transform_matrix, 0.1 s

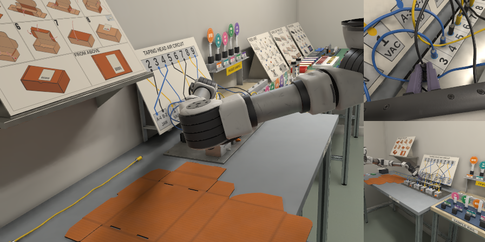R 805 -238 66, 50 -51 -70, -70 -71 1, 11. Base. Camera 219 797 458, 50 -81 -30, -86 -50 -9
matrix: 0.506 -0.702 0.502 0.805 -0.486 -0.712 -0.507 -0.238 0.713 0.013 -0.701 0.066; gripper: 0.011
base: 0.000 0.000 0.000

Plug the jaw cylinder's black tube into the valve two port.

matrix: 0.504 -0.702 0.503 0.805 -0.485 -0.712 -0.508 -0.238 0.715 0.012 -0.699 0.066; gripper: 0.022
